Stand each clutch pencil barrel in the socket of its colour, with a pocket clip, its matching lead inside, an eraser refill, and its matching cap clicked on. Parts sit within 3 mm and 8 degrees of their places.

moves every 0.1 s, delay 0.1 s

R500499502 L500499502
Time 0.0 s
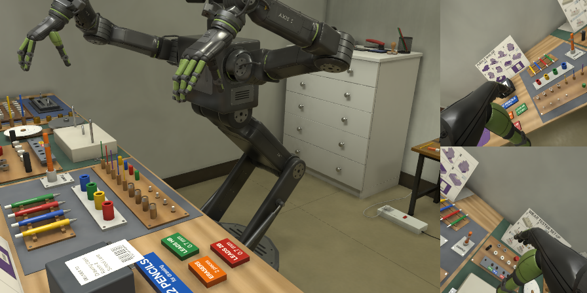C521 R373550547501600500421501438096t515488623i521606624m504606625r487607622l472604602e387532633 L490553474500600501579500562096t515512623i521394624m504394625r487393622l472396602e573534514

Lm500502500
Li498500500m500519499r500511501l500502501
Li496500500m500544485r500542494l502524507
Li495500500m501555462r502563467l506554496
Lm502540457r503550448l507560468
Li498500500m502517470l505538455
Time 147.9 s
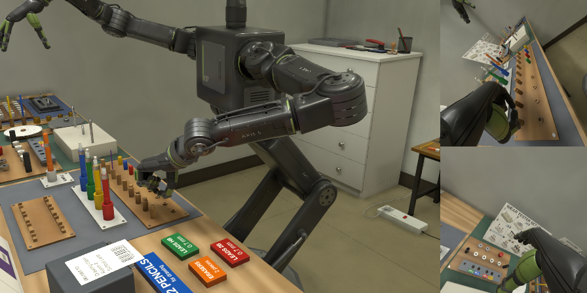C521 R355538556501600500411501455096t515488623i521606624m504606625r487607622l472604602e406525628 L461613467480598500579516441000t518464606i519446608m507457570r490459563l479461557e562548447

L463464493e469509492
L463464493e466507493
L464465493e464505494
L466470493
L470476494
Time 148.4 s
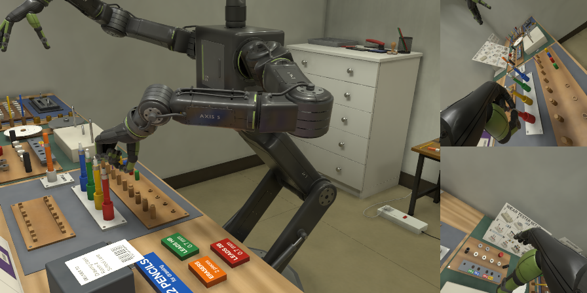C521 R355538556501600500411501455096t515488623i521606624m504606625r487607622l472604602e406524629 L440595462481598500579516441000t518464606i519446608m507457570r490459563l479461557e545553442

L481490497
L492503499
L499506500
hold
hold
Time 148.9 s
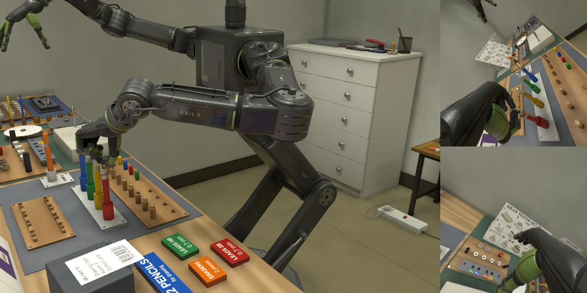C521 R355538556501600500411501455096t515488623i521606624m504606625r487607622l472604602e406524629 L433592460481598500579516441000t518464606i519446608m507457570r490459563l479461557e535555442

hold
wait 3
L501500501
L502501501
L502502501
L501502501
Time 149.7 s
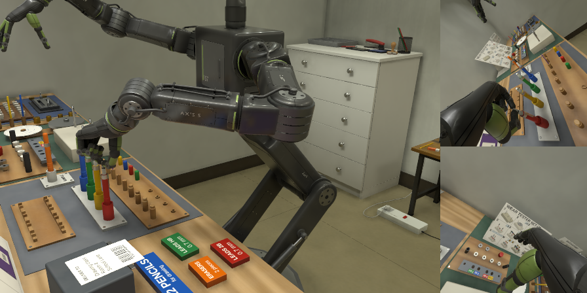C521 R355538556501600500411501455096t515488623i521606624m504606625r487607622l472604602e406524629 L433593460480598499579516441000t518464606i519446608m507457570r490459563l479461557e536555442

L500502501
L499502501
hold
hold
hold
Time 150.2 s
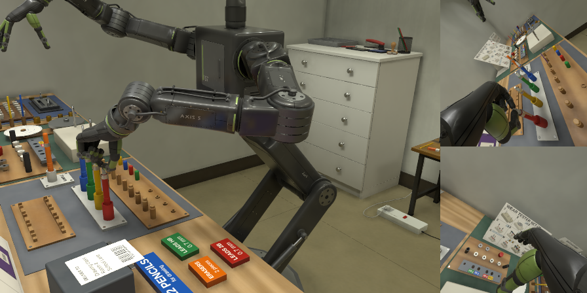C521 R355538556501600500411501455096t515488623i521606624m504606625r487607622l472604602e406524629 L433595460481598499579515441000t518464606i519446608m507457570r490459563l479461557e535556442

hold
hold
hold
L501499501t499499499
L501500501t500499500i500501500
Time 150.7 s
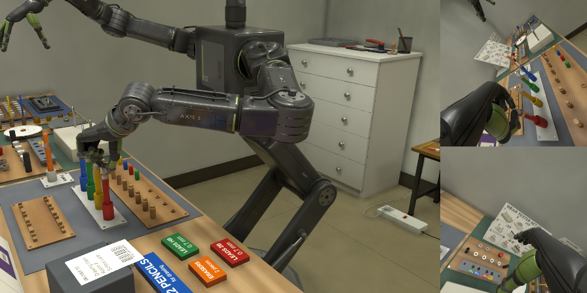C521 R355538556501600500411501455096t515488623i521606624m504606625r487607622l472604602e406524629 L433594460480598499579516441000t518464606i519446608m507457570r490459563l479461557e535556442

Lt500501500i500499500
L501497501t501503500i500497500
L501492501t500505501i499495499
L500488503t500510501i499488500m500500501r500500501l500500501
L498488515500498500500t500505500i499490500m500500502r500500502l500500502
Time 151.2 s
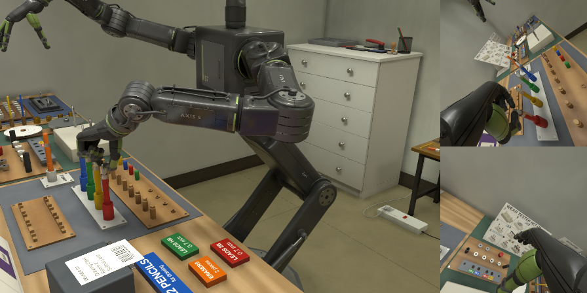C521 R355538556501600500411501455096t515488623i521606624m504606625r487607622l472604602e406524629 L433593460480598499579516441002t518467606i519444608m507457570r490459563l479461557e535555442

L496491530500497499500i499494500
L495500545499496499500m500500503r500500502
L494508553499495499500l500500501
L493511555499495499500e476505502
L492512556499494498500e469505503
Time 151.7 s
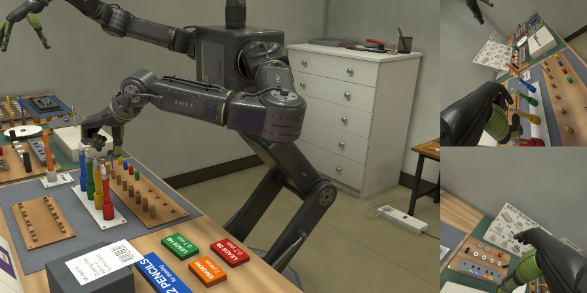C521 R355538556501600500411501455096t515488623i521606624m504606625r487607622l472604602e406524629 L431592477482598498583514446012t518472606i517434608m507457574r490460565l478461559e530556442

L492511555499494499500e465510506
L493512555500494499500
L493512555500494499500
L493512555499495499500
L493511556499495499500
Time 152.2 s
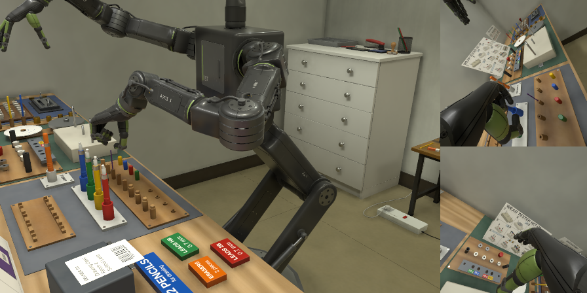C521 R355538556501600500411501455096t515488623i521606624m504606625r487607622l472604602e406524629 L426599507485599494588511454012t518472606i517434608m507457574r490460566l478461559e510562446

L493512555500494498500
L493514554500494498500
L494517551499494499500
L496526537499496500500e475518529
L498534520e493518517
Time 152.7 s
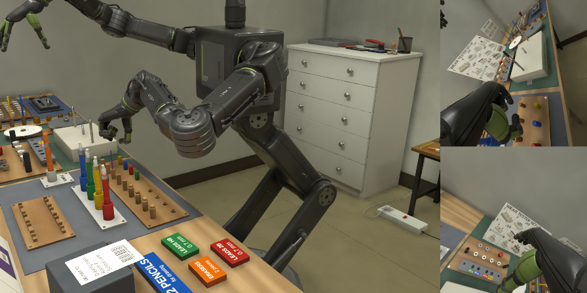C521 R355538557501600500411501455096t515488623i521606624m504606625r487607622l472604602e406525629 L422607536489599492593507463012t518472606i517434608m507457574r490460566l478461559e485573463

L501530506
L502519501
L501509499
hold
hold
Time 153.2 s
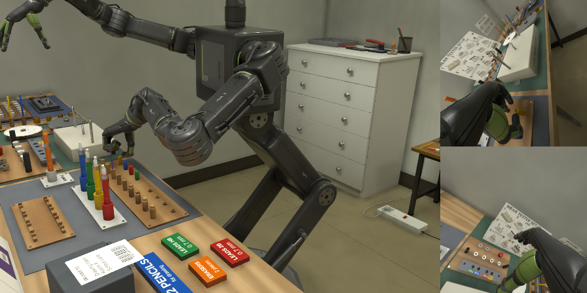C521 R355538557501600500411501455096t515488623i521606624m504606625r487607622l472604602e406524629 L421620542489599491593507464012t518472606i517434608m507457574r490460566l478461559e484579468

hold
hold
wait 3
L502499499
hold
hold
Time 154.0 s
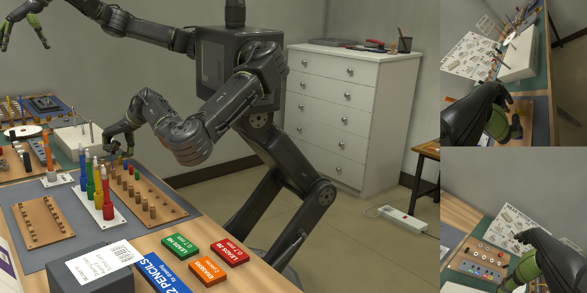C521 R355538557501600500411501455096t515488623i521606624m504606625r487607622l472604602e406524629 L421620542489599491593507464012t518472606i517434608m507457574r490460566l478461559e485579468

L501499499
hold
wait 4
L501504500t500495500i501505500
L501509500
L501510501i501505500
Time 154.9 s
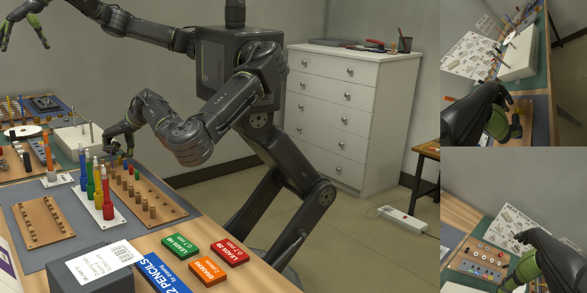C521 R355538557501600500411501455096t515488623i521606624m504606625r487607622l472604602e406524629 L421621541489599491593507464008t518470606i518436608m507457574r490460566l478461559e485580468

L501509500i500505500
L501506500i500505500
Lt499498500i500505500
Lt500501500i500501500
Lt500499499i500501499m500500498r500500499l501500499
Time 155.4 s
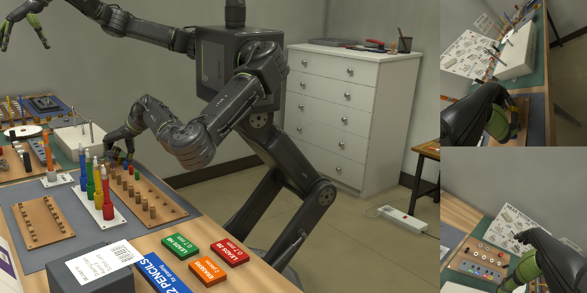C521 R355538557501600500411501455096t515488623i521606624m504606625r487607622l472604602e406524629 L421625542489599491593507464003t517467607i518443608m507457574r490460566l478461559e486582469

Lm500500497r500500497l501500498
L501498500t500497499i500503499m500500497l501500497
L501492500m500500497r500500497
L501483500m500500497l500499498
L501470498r499499498
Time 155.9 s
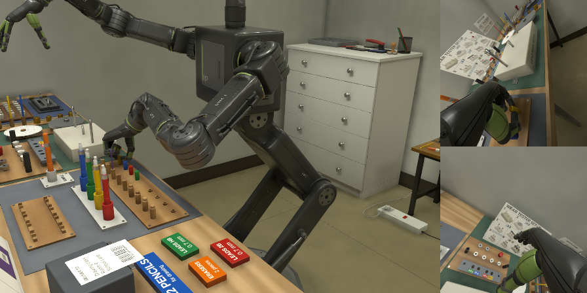C521 R355538557501600500411501455096t515488623i521606624m504606625r487607622l472604602e406524629 L421623542489599491593507464002t517467606i518443608m507456570r491460562l479461556e486581469

L501460495e491477493
L502458480
L503464463
L504473452
L505480448
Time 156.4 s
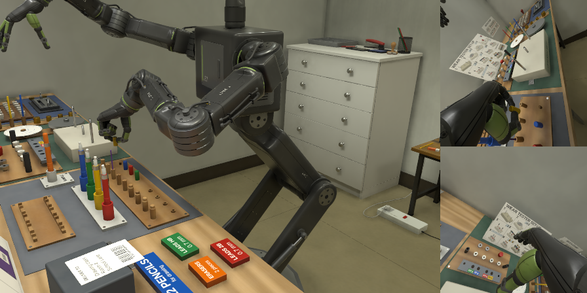C521 R355538557501600500411501455096t515488623i521606624m504606625r487607622l472604602e406525629 L422604531489599491593507464002t517466606i518443608m507457569r490459561l479460555e487571461

L504483446
L504484447
L503484446
L503484447e535483483
L503484446e533482486
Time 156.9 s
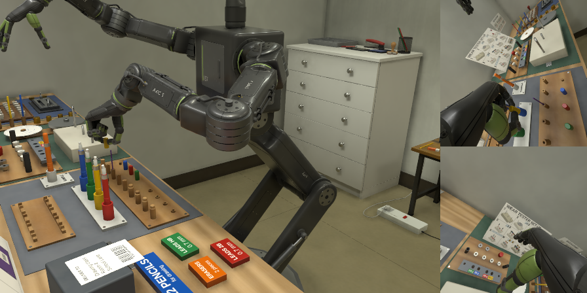C521 R355538557501600500411501455096t515488623i521606624m504606625r487607622l472604602e406525629 L423595501489599491593507465002t517466606i518443608m507457569r490459561l479460555e506562448

L504484448
L504485451
L503487456
L502493469
L501499482
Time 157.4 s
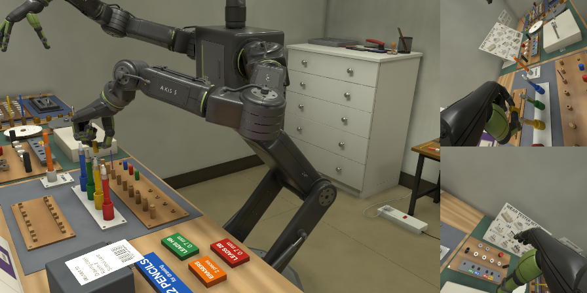C521 R355538556501600500411501455096t515488623i521606624m504606625r487607622l472604602e406525629 L425588475489599491593508465002t517466606i518443608m507457569r490459561l479460555e522555442

L501501493
hold
L501499501
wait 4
L500499502
hold
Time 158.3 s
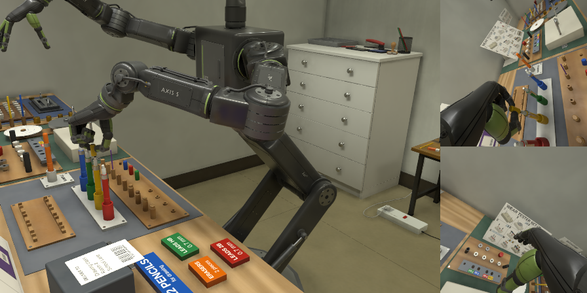C521 R355538556501600500411501455096t515488623i521606624m504606625r487607622l472604602e406525629 L425589472489599491593507465002t517466606i518443608m507457569r490459561l479460555e524555442

hold
L501499501
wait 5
L502501501
L502503501
L502506501
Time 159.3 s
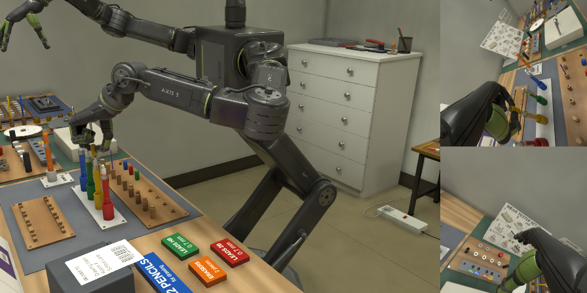C521 R355538556501600500411501455096t515488623i521606624m504606625r487607622l472604602e406525629 L425589472489599491593507465002t517466606i518443608m507457569r490459561l479460555e524555442

L501507501
L500507500
L500507500
L501507501
L501506501
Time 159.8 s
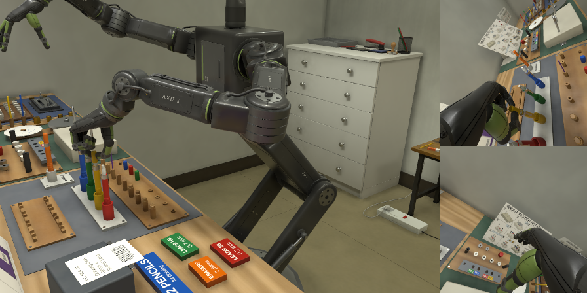C521 R355538556501600500411501455096t515488623i521606624m504606625r487607622l472604602e406525629 L425594472489599491593507465002t517466606i518443608m507457569r490459561l479460555e524556442

hold
hold
hold
hold
hold
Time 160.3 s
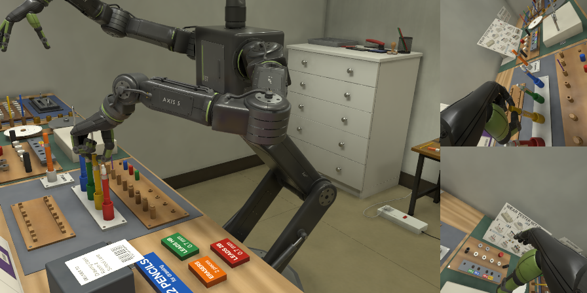C521 R355538556501600500411501455096t515488623i521606624m504606625r487607622l472604602e406525629 L426595472489599491593507465002t517466606i518443608m507457569r490459561l479460555e525557442

hold
hold
hold
hold
hold
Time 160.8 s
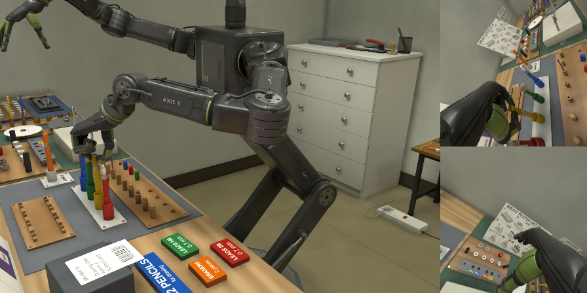C521 R355538556501600500411501455096t515488623i521606624m504606625r487607622l472604602e406525629 L426595472489599491593507465002t517466606i518443608m507457569r490459561l479460555e525557442

hold
hold
hold
hold
hold
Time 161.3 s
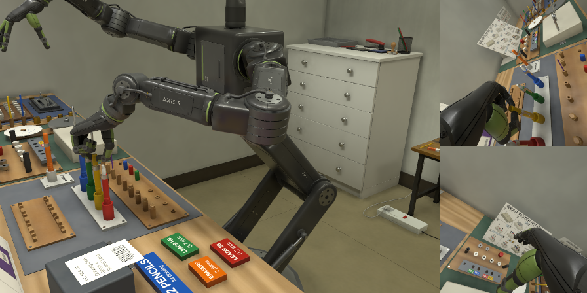C521 R355538556501600500411501455096t515488623i521606624m504606625r487607622l472604602e406525629 L426595472489599491593507465002t517466606i518443608m507457569r490459561l479460555e525557442

hold
Lt501499500
L501497501i500501500
L501493501t500501500i500499500
L501488503t500503501i500497500
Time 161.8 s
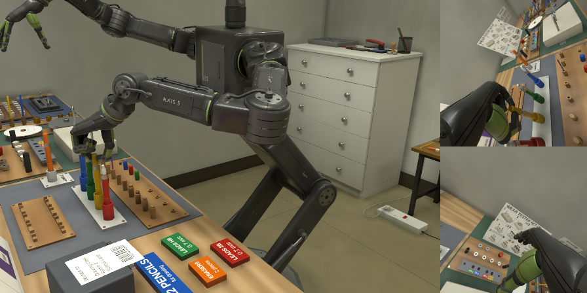C521 R355538556501600500411501455096t515488623i521606624m504606625r487607622l472604602e406525629 L426594472489599491593507465002t518467607i518442609m507457569r490459561l479460555e525557442

L501487513t499505501i499495500
L502489526t499507500i499492499m500500502r500500502l500500502
L502497539t499503499m500500504r500501503l500501503
L503506549t500500499i500497499m500500504r500501503
L503511554m500500503r500500502l501501502e474507507
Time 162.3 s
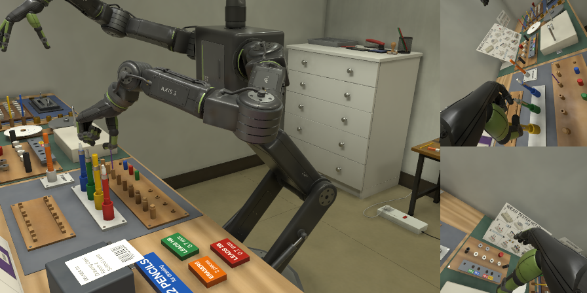C521 R355538556501600500411501455096t515488623i521606624m504606625r487607622l472604602e406525629 L426591485489599491593507465013t517473607i517434608m507457571r490460563l478460558e520556443

L503510554r500500502
L503509553
L503511553l500500501
L503511552m499500501
L503513551
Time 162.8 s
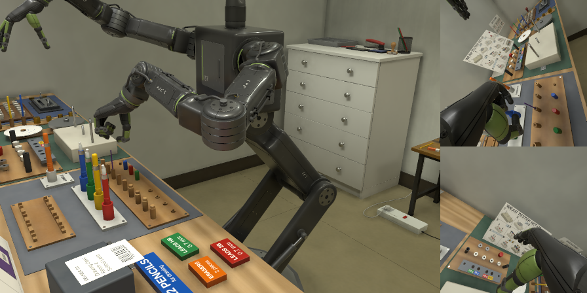C521 R355538557501600500411501455096t515488623i521606624m504606625r487607622l472604602e406524629 L427597514489599491593507465012t517472606i518434607m507457574r490460566l479461559e504562449

L503522547
L502531538e478522522
L502537521
L502539507
L501530500
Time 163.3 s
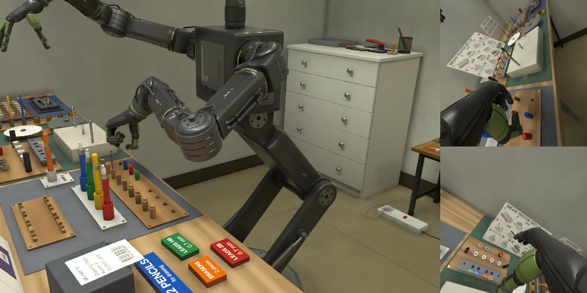C521 R355538557501600500411501455096t515488623i521606624m504606625r487607622l472604602e406525629 L427612533489599491593507465012t517472606i518434607m506457574r490460566l479461560e491573460

L501518498
L501508499500500500500
hold
hold
hold
hold
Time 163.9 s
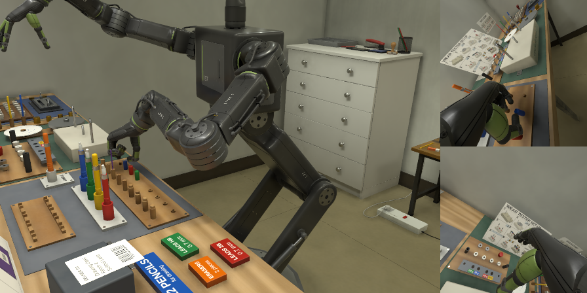C521 R355538557501600500411501455096t515488623i521606624m504606625r487607622l472604602e406524629 L428620533489599491593507464012t517472606i518434607m506457574r490460566l479461560e493578461

hold
hold
L501499499
hold
L501499499
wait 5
L502503500t500495500i500505500
L502508500
L501511500i500505500
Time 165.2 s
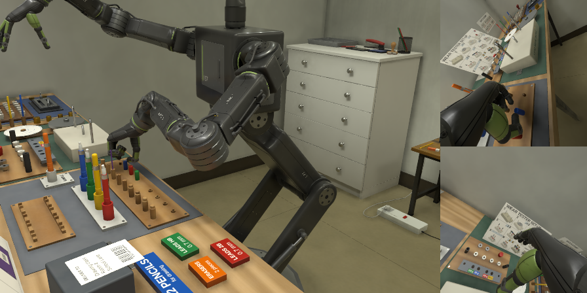C521 R355538557501600500411501455096t515488623i521606624m504606625r487607622l472604602e406525629 L428621532489599491593507464008t517470607i518436608m506457574r490460566l479461560e494579460

L501509500i500505500
L501505500t500499500i500505500
Lt500498500i500505500
Lt500502500i500505500
Lt500500499i500502499m500500499l500500499
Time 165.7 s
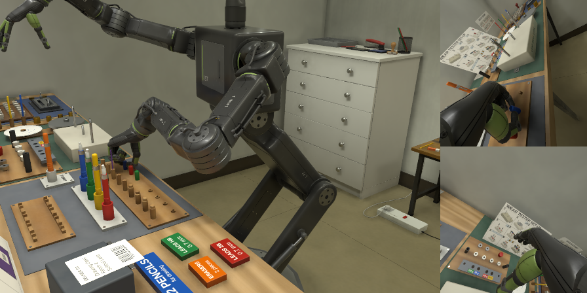C521 R355538557501600500411501455096t515488623i521606624m504606625r487607622l472604602e406525629 L428624532489599491593507464002t517467607i518442608m506457574r490460566l479461560e495581461

Lt501499498m500500497r500500498l500500498
L501499500t501496499i501502499r500500497l501500497
L501493500m500500497r500500497
L501485500i500502499m500500497r500499497l501499498
L501471500e492484496
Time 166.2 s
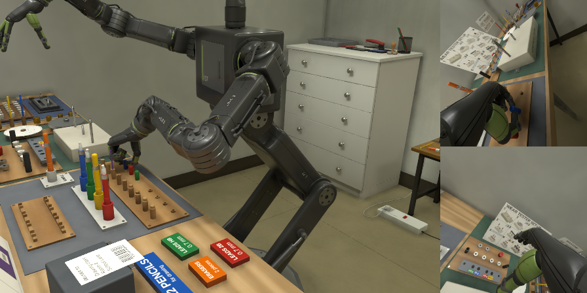C521 R355538557501600500411501455096t515488623i521606624m504606625r487607622l472604602e406525629 L428623532489599491593507465002t518467606i519443608m506457570r490460563l479461557e495580461

L500460498m500499498l500499499e490477494
L494457486e495473490
L487459474e502472486
L481465465e508474484
L479471460e511478486
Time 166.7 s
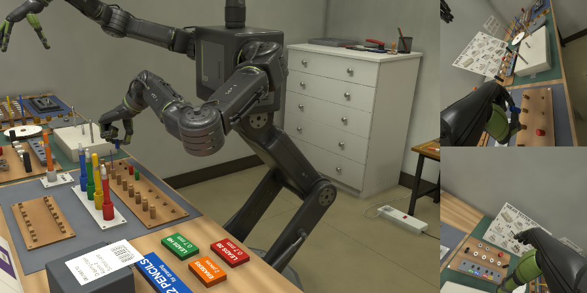C521 R355538557501600500411501455096t515488623i521606624m504606625r487607622l472604602e406525629 L423603525489599491593507465002t518466606i518443608m506456568r490459561l479460555e492569456

L478474457e511479488
L478475458
L479477460
L482481466
L487488476
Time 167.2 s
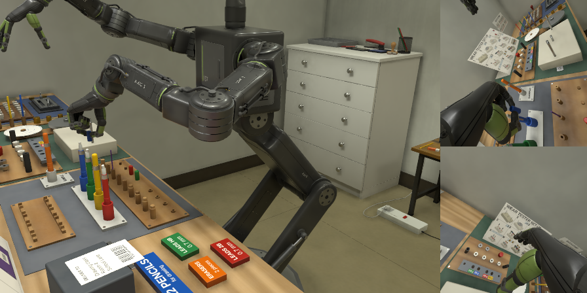C521 R355538557501600500411501455096t515488623i521606624m504606625r487607622l472604602e406525629 L411590503489599491593507465002t518466606i518443608m506456568r490459561l479460555e498558450

L493496486
L498499494
L500500498
hold
hold
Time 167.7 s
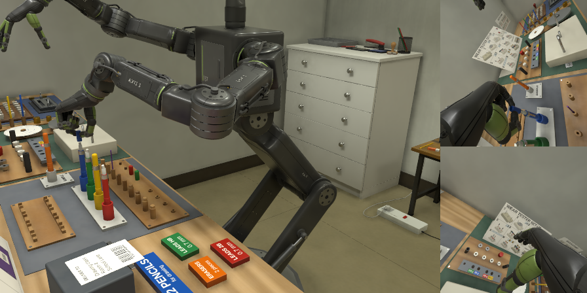C521 R355538557501600500411501455096t515488623i521606624m504606625r487607622l472604602e406525629 L408589497489599491593507465002t518466606i518443608m506456568r490459561l479460555e498556450

hold
hold
hold
L501499502
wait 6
L501500500
L501501500
L501502500
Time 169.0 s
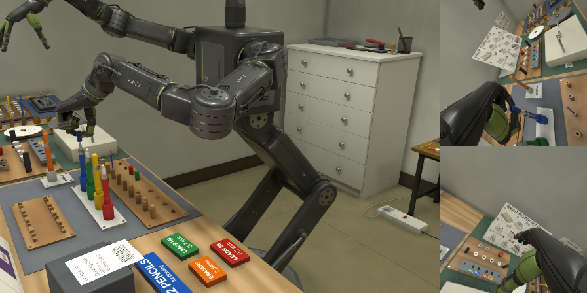C521 R355538557501600500411501455096t515488623i521606624m504606625r487607622l472604602e406525629 L408589497489599491593507465002t518466606i518443608m506456568r490459561l479460555e498557450

L502502500
L502502499
L503501498
L502501498
hold
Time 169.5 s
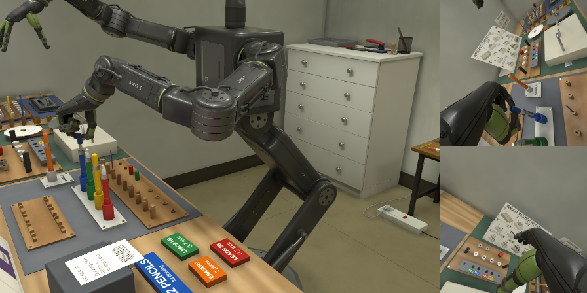C521 R355538557501600500411501455096t515488623i521606624m504606625r487607622l472604602e406525629 L409590497489599491593507465002t518466606i518443608m506456568r490459561l479460555e499557450

L500501501
L500501502
L500504502
L501506501
L501508501
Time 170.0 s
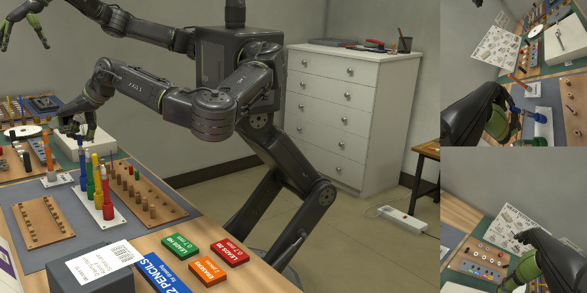C521 R355538557501600500411501455096t515488623i521606624m504606625r487607622l472604602e406525629 L408592497489599491593507465002t518466606i518443608m506456568r490459561l479460555e499558450

L501507500
hold
L501500500
hold
hold
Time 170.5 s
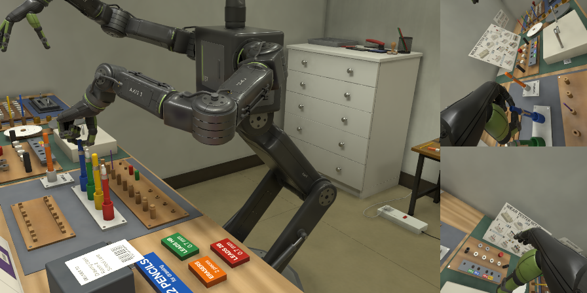C521 R355538557501600500411501455096t515488623i521606624m504606625r487607622l472604602e406525629 L408595497489599491593507465002t518466606i518443608m506456568r490459561l479460555e499560450

hold
Lt500498499
L501498500t500499500i500501500
L501493500t500501500i500499500
L502488502t500503500i500497500
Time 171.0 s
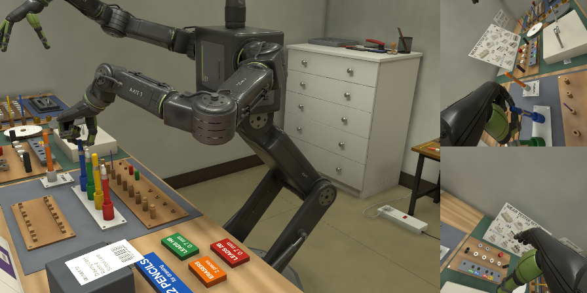C521 R355538557501600500411501455096t515488623i521606624m504606625r487607622l472604602e406525629 L408595497489599491593507465002t518466606i518442608m506456568r490459561l479460555e499560450

L508489508498500501500t500505500i499495500
L516494516494500502500t500507501i499492499m500500502r500500502l500500502
L525507525490500503500t500503500m500501504r500501503
L532518532488500505500i500497500r500501503
L535524536487500505500m500500504r500500502l500500501
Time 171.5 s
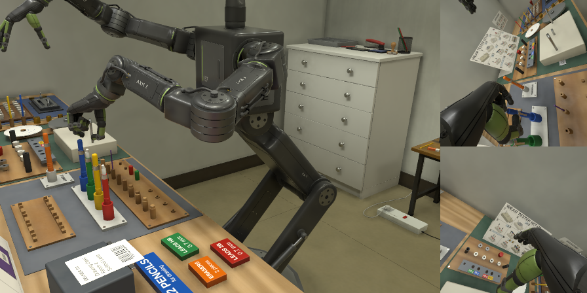C521 R355538557501600500411501455096t515488623i521606624m504606625r487607622l472604602e406525629 L414592503487598483593506464013t518473607i517434607m506456570r490459563l478460557e499559450

L535525536487500505500r500500502l500500501e484516514
L532526533487500505500e480517518
L529528529488500504500l500501501
L519532519493500503500
L510536510497500501500
